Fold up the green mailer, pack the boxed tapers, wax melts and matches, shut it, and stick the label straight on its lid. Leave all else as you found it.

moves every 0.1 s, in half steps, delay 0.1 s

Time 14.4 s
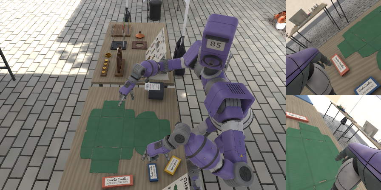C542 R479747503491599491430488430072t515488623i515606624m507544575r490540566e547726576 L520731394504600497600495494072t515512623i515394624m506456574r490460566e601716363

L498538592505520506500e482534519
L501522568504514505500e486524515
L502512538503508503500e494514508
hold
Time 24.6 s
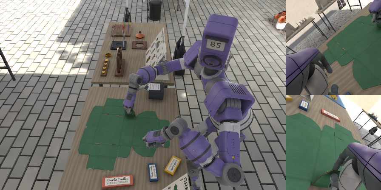C542 R486766497500600501450501413000t516538606i519553608m506545563r490543556e546728572 L520739413500600500598500480018t517476606i517430608m506456575r490460566e597719364

R505502475500538500500
R505500472500538500500
R505500469498540501500
R505502466498540501500
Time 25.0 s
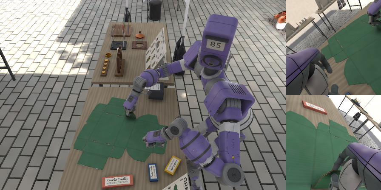C542 R487766492500600501430500428000t516538606i520553608m506545563r490543556e546733567 L520739413500600500598500480018t517476606i517430608m506456575r490460566e597719364

R505502464500538500500
R504502462500538500500
R503502460500538500500
R503502458500538500500
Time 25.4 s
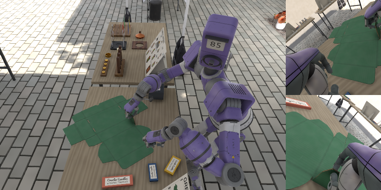C542 R488766484500600500413500451000t517538605i520552608m506545563r490543556e546739557 L520739413500600500598500480018t517476606i517430608m506456575r490460566e597719364

R502502456500538500500
R500502455501538502500
R497502454501538502500
R497502454500538500500
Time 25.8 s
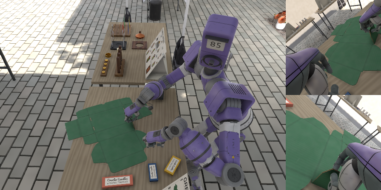C542 R488766474500600500402500478000t517538605i520552608m506545563r490543556e544744541 L520739413500600500598500480018t517476606i517430608m506456575r490460566e597719364

R496502456500538500500
R493502456502536499500
R493502458501534502500
R495502473501522502500
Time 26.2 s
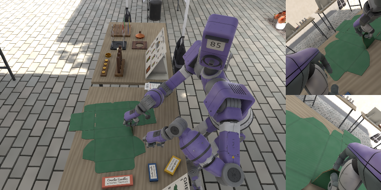C542 R487766465500600500400500506000t517538605i520552608m506545563r490543556e543744525 L520739413500600500598500480018t517476606i517430608m506456575r490460566e597719364

hold
R500502500
R500502500500500500500
Rt502512493i502488491
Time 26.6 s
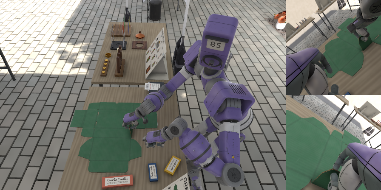C542 R486766462500600500401500512000t517538605i520552608m506545563r490543556e543744523 L520739413500600500598500480018t517476606i517430608m506456575r490460566e597719364

Rt501504498i501495497
Rt500499500i500501500
Rt500498500
Rt500498500i500502500
Rt500497500i500503500
Rt500494501i499507500m500499502r500499502
Rt500493501i498509500m500499505r500499505
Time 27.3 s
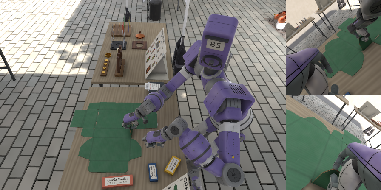C542 R486766462500600500401500512002t517534605i520557608m506545563r490543556e543744523 L520739413500600500598500480018t517476606i517430608m506456575r490460566e597719364

Rm500500506r500499505
Rt500499500i499503500m500500506r500499505
R500494500t500501500m500500505r500499505
R500462500m500499505r500499504
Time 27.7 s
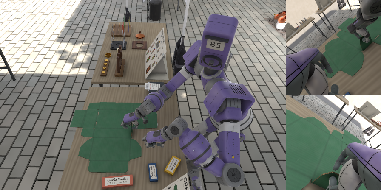C542 R486765463500600501401500512008t517530606i518563608m506544571r490541564e543744523 L520739413500600500598500480018t517476606i517430608m506456575r490460566e597719364

R501430507500498500500t500497500i499503500r500499503e473478497
R509428537500488500500t500492501i499509500e478480535
R519446574500478500500t498487502i498514499e481482585 L497504505t500497500i500503500
R526454591500474500500t497487506i498516507e491486609 L478514535500496500500t500498500i500502500
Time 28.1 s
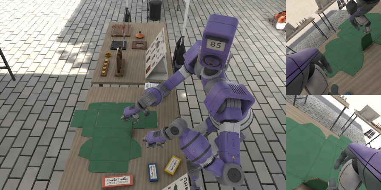C542 R489751473499600500400499501024t516520608i516575608m506544574r490540566e538740531 L519739414500600501598500480016t517475606i517432608m506456575r490460566e597719364

R526458591500474497500t497485512i498517515e503488601 L457526569500490500500t500493498i501507498m500500498r500500498
R525456592500472497500t499484515i499517516 L447530586500488500500t500497500i500503500m500501500r501500500
R523458594502472499500t502481511i500516509 L447530589500490500500t501497499i501505499m500500499r500500499
R525458592500472500500t504481504i501513502 L449530587498490501500t500502501i500499501m500500501r500500501
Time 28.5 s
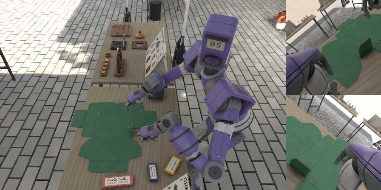C542 R494743490500600501401500484054t515501623i514597625m506544574r490540566e541737552 L510745430501600501599499487009t517471606i518436607m506457574r490460565e580731378

R526456594500472500500t501487499i501509498e525460611 L447530589498488501500t500500499i500502500
R526456591500472497500t499493499e529444615 L450530586500488500500t500500501i500498501
R525456592500472497500e542442609 L450530586500490500500
R525456592499474498500 L447530586500490503500i500499500
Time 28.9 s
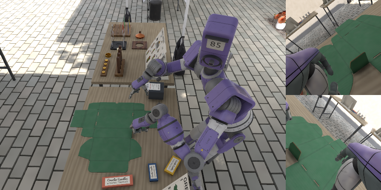C542 R500733510500600500407500463072t516488623i515605624m506544574r490540566e548727576 L499752449501600500600499496010t517471606i518435608m506457574r490460566e565738396

R524458585500476500500 L451530580500490503500
R515474551500484500500 L471518549
R505492514 L490506516
R499500498
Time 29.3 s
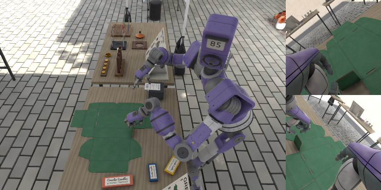C542 R503727522499600500412500452072t516488623i515606624m506544574r490540566e557720588 L492756461500600500600500500010t517471607i518435608m506456574r490460566e559739407

hold
hold
hold
hold
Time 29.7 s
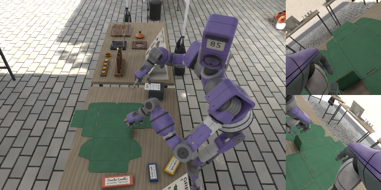C542 R503727522500600500412500452072t516488623i515606624m506544574r490540566e557720588 L492756461500600500600500500010t517471607i518435608m506456574r490460566e559739406

hold
hold
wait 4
L497524500t500496500i500504500
L494548500t500497499i500502499
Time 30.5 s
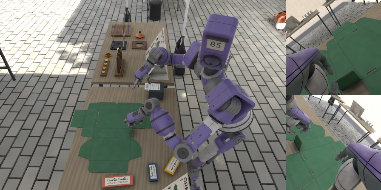C542 R503727522500600500412500452072t516488623i515606624m506544574r490540566e557720588 L491759460500600500600500500007t517469607i518437608m506456574r490460566e560740406

L496556501t501493497i501506497m500500497r500500498
L498548501t500500499i500501500m499500500r499500500
L500526500t500498499i500504499m500500499r500500499
Lt500502502i500499502m500500502r500500501
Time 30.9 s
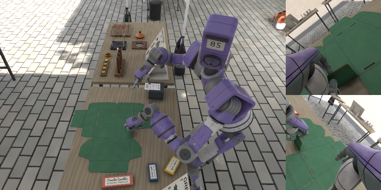C542 R503727522500600500412500452072t516488623i515606624m506544574r490540566e557720588 L491767460500600500600500500002t518466605i518440606m506457573r490460565e563743406

L500502500t500499500i500502500m500500501
Lt501495498i501506498m500500498r500500498
Lt501489494i502511494m500500497r500500497
Lt502485492i503514492m500500497r500500497
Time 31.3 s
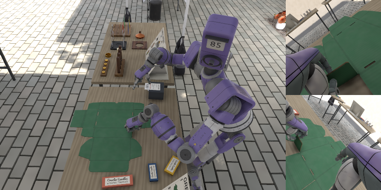C542 R503727522500600500412500452072t516488623i515606624m506544574r490540566e557720588 L491767460500600500600500500000t518461603i519445605m506457571r490460564e564743406

Lt501489495i502510495m500500497r500500497
Lt500492497i501508497m500500497r500500497
Lm500500497
Lt501490495i502510495m500500497r500499497
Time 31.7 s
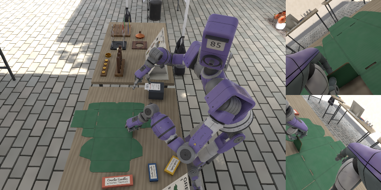C542 R503727522500600500412500452072t516488623i515606624m506544574r490540566e557720588 L491767461500600500600500500000t518460604i519446606m506457567r490460560e564743406

Lt501488493i502512493m500500497
Lt502486492i503513492m500500497r500499497
Lm500499498r500499498
Lt501485491i502515491
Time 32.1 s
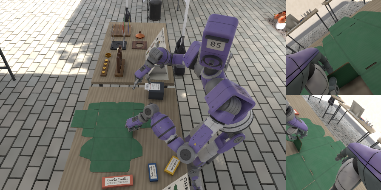C542 R503727522500600500412500452072t516488623i515606624m506544574r490540566e557720588 L491767461499600500600501500000t518460605i519446607m506456563r490458556e563743406

Lm500499499r500499499
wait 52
Lt502485491i503515489
hold
hold
hold
hold
hold
hold
hold
hold
hold
hold
hold
hold
hold
hold
hold
hold
hold
hold
hold
hold
hold
hold
hold
hold
hold
hold
L499500496500514497500
L496498490500528497500
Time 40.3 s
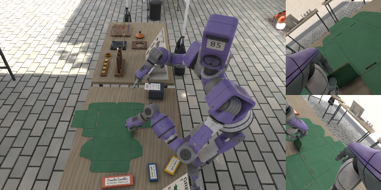C542 R503727522500600500412500452072t516488623i515606624m506544574r490540566e557720588 L491767461500600500600500499000t518460605i519446607m506455563r490457556e563742405

L491498484500536500500
L489498481501538502500
L486498478501536502500
L480498475500536500500
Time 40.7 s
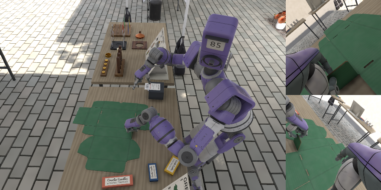C542 R503727522500600500412500452072t516488623i515606624m506544574r490540566e557720588 L489766456500600500595500469000t519460605i519446607m506455563r490457556e564738398

L476498473500538500500
L474500470500538500500
L472500471498538501500
L468500472497536503500
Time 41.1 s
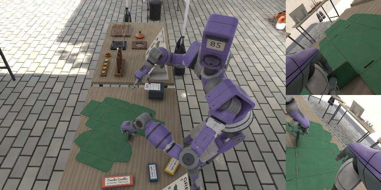C542 R503727522500600500412500452072t516488623i515606624m506544574r490540566e557720588 L484766451500600500585500447000t519460605i519446607m506455563r490457556e561732392

L466500474495538504500
L466500476495538504500
L466500479497536505500
L463500482495538507500
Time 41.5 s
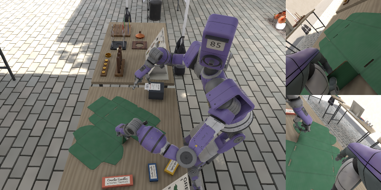C542 R503727522500600500412500452072t516488623i515606624m506544574r490540566e557720588 L475766445496600498564501424000t519460605i519446607m506455563r490457556e556727392

L463500485495538507500
L463500488495538507500
L464500492495536507500
L463498498495536507500
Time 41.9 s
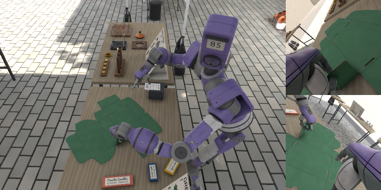C542 R503727522500600500412500452072t516488623i515606624m506544574r490540566e557720588 L468766442491600497544501410000t519461606i519446607m506455563r490457556e548722398

L464500502498538507500
L465500509498538507500
L466500513497536508500
L470500518497536508500
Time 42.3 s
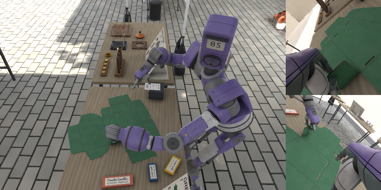C542 R503727522500600500412500452072t516488623i515606624m506544574r490540566e557720588 L460766444486599498518501402000t519461606i519446607m506455563r490457556e538715409

L482500513498522504500
L493500504498508501500
hold
L502500499
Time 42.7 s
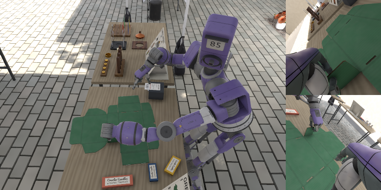C542 R503727522500600500412500452072t516488623i515606624m506544574r490540566e557720588 L457766446483599500504500400000t519461606i519446607m506455563r490457556e534710415

hold
L500500500
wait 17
Lt500490494i502510493
Lt500498499i500503499
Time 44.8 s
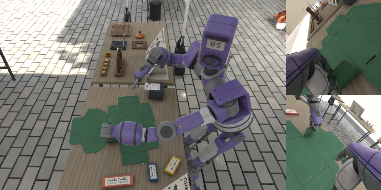C542 R503727522500600500412500452072t516488623i515606624m506544574r490540566e557720588 L457766446483599499504500400000t519461606i519446607m506455563r490457556e534711415

Lt500501500i500499500
Lt500502500i499498500
Lt500502500i500497500
Lt500503500i500497500
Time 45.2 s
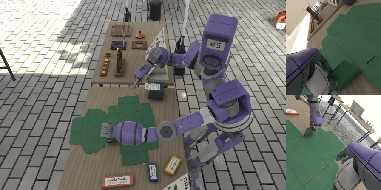C542 R503727522500600500412500452072t516488623i515606624m506544574r490540566e557720588 L457766446483599499504500400000t519462606i519445607m506455563r490457556e534711415

Lt500506500i499494500m500501503r500501502
Lt499505500i499494500m500500506r500501505
Lm500500506r500501505
Lt499502501i500498501m500500506r500501506
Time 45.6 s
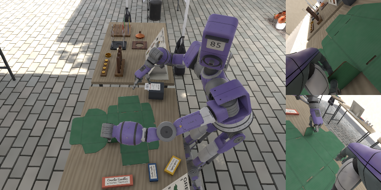C542 R503727522500600500412500452072t516488623i515606624m506544574r490540566e557720588 L457766446483599499504500400006t518468606i518438607m506456568r490458560e534711415

R497504497500496500500 Lm500500505r500501505
R487522488503482503500 Lm500500504r500501504
R477538477504470505500 L500490500
R475542474502466506500 L499456498
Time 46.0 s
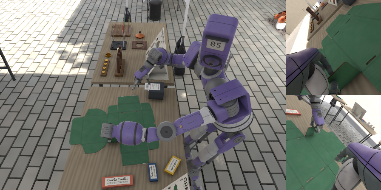C542 R501732519498600502419499442072t516488623i515606624m506544574r490540566e557722586 L457765446483599499504500400007t518469607i518437608m506456573r490460565e534711414

R473542476502466506500 L504436505502496499500t499504500i499496500m500500501
R475542474502468506500 L525450523504482499500t499509500i499491499
R476538476502470506500 L547482541506470498500t498511500i498487500e545548439
R476540476502468506500 L563500548506464498500t498510501
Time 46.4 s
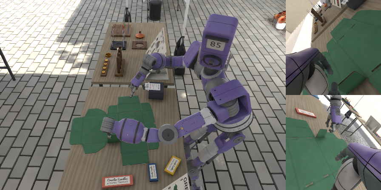C542 R495741514494600503435498424072t516488623i515606624m506544574r490540566e555725583 L462756450484599499516502401020t517477607i517428608m506456574r490460566e540715405

R473542476501466507500 L570506550507464496500t499506500i499495500
R472544474501464507500 L579514548507464496500
R473542476502466506500 L583518544507462496500
R475542474502466506500 L585524540507462496500
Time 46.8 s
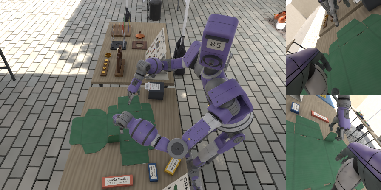C542 R490749509489599502454497411072t516488623i515606624m506544574r490540566e552728578 L476758459486599499540505408028t516483607i516423608m506456574r490460566e552726395

R475542474504466507500 L585526537507464496500
R475544474504466507500 L591530535509464495500
R475540474502466506500 L590530530507464496500
R473542476502466506500 L590530527506462495500
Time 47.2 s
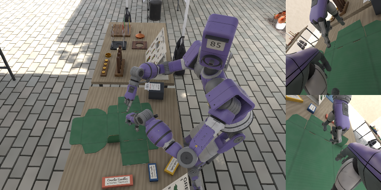C542 R483759503484599501482498402072t516488623i515606623m506544574r490540566e547730571 L498765467488599501566508425028t516483607i516423608m506456574r490460566e565736393

R473544476502466506500 L592528526506462495500
R473542476502466506500 L586524523507462496500
R476538476502468506500 L582522521506462498500
R487524485501480504500 L577516521505464496500
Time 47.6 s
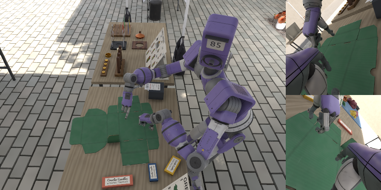C542 R477768497480598498507499400072t516488623i515606624m506544574r490540566e541731563 L517770472491600503585509448028t516483607i516423608m506456574r490460566e581747397

R496508495 L570514519505466496500
L545522512503478497500
L517530504
L500524500
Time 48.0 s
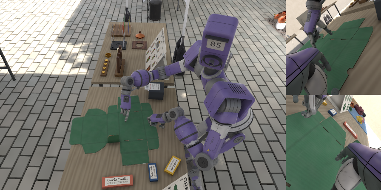C542 R477769497480598497510499401072t516488623i515606624m506544574r490540566e541731562 L527775475492600504592509463028t516483607i516423608m506456574r490460566e590752402

hold
hold
hold
L499500498
hold
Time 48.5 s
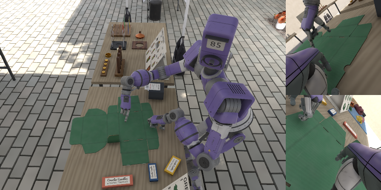C542 R477769497480598497510499401072t516488623i515606624m506544574r490540566e541731562 L527776475492600504592509462028t516483607i516423608m506456574r490460566e591752401

L499500498
L499500498
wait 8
R500522500
R500542500
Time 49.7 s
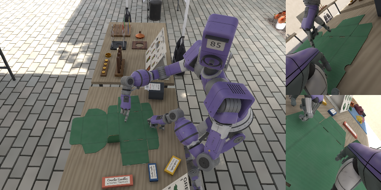C542 R477770497479598497510499401072t516488623i515606623m506544574r490540566e541732562 L527776474492600504592509462028t516483607i516423608m506456574r490460566e591752401

R500542500
R500532500
R502518499
hold
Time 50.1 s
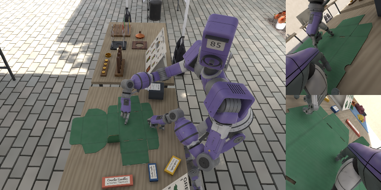C542 R477777496479598497510499400074t515486622i515605623m506544574r490540566e542734561 L527776474492600504592509462028t516483607i516423608m506456574r490460566e591752401

hold
Rt501503501
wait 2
Rt501504501
hold
Ri502500500
Ri502499500
Rt502505502i502498501
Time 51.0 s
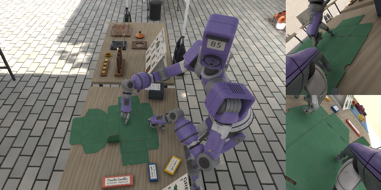C542 R477777496479598497510500400074t514486622i515606623m506544574r490540566e542734561 L527776474492600504592509462028t516483607i516423608m506456574r490460566e591752401

Ri502496502
R501522502t502506502i502494502 L497508500
R504534502t502506501i502493502 L494520500e500498494
R505538503i502493502 L492522497
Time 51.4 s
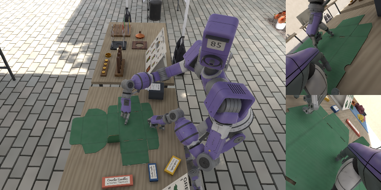C542 R477777496479598497510499400074t515486622i515605624m506544574r490540566e542734561 L527777474492600504592509462028t516483607i516423608m506456574r490460566e591752401

Rt503508502i502492502 L487516498
Ri503491503 L483510499
Rt504507501i503489503 L480504499
Ri503487504 L479502497
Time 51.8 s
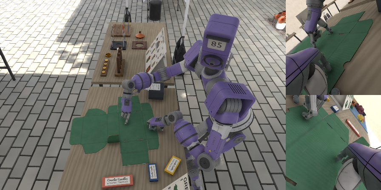C542 R477777496478597497510499400074t513485622i514605623m506544574r490540566e543734561 L525780474492600504592509462028t516483607i516423608m506456574r490460566e590751401

Ri503486504 L478502496
Rt505507502 L482502497
Ri504486504 Lt500498500
Rt506508503 Lt499497499
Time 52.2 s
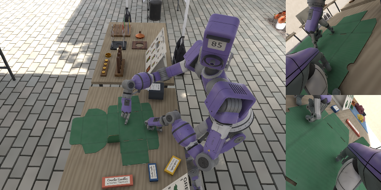C542 R477777496478597497510499400075t513484621i514604624m506544574r490540566e543734561 L522780474493600504592508462030t518485607i516423608m506456574r490460566e588751401

R501538504
Rt506509503 Lt498496499
Rt506508502i504488503 Lt497496499
Ri505488503 L487504501t497495499
Rt507508502 L486504499t497495498
